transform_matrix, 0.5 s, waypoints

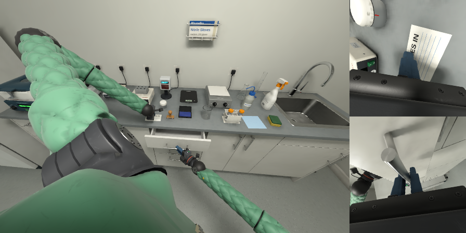R 439 432 36, 1 99 -12, -11 -11 -99, 12. L 443 738 164, 45 45 -77, -55 -54 -64, 0. Camera 112 73 803, 47 57 -68, 77 -64 0
right matrix: 0.993 -0.114 0.010 0.439 -0.023 -0.114 0.993 0.432 -0.112 -0.987 -0.115 0.036; gripper: 0.012
left matrix: 0.704 -0.547 0.453 0.443 -0.710 -0.538 0.455 0.738 -0.005 -0.642 -0.767 0.164; gripper: 0.000

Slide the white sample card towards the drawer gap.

right matrix: 0.994 -0.113 0.012 0.439 -0.024 -0.108 0.994 0.431 -0.111 -0.988 -0.110 0.037; gripper: 0.000
left matrix: 0.705 -0.546 0.453 0.444 -0.710 -0.538 0.455 0.738 -0.005 -0.642 -0.767 0.157
